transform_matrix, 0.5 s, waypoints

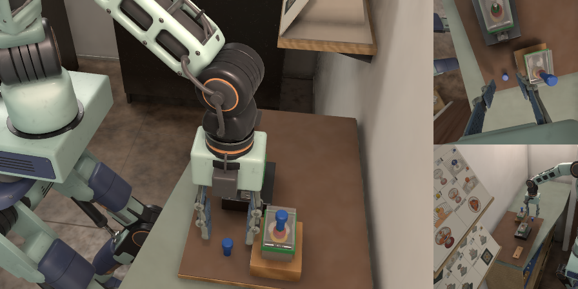R 442 -200 82, 0 1 -100, 100 5 0, 56. Camera 520 -656 669, -15 73 -66, 98 21 0
matrix: -0.050 0.999 0.004 0.442 0.999 0.050 0.008 -0.200 0.008 0.005 -1.000 0.082; gripper: 0.056

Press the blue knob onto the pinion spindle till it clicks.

matrix: -0.049 0.999 0.006 0.442 0.999 0.049 0.006 -0.200 0.005 0.007 -1.000 0.081; gripper: 0.031
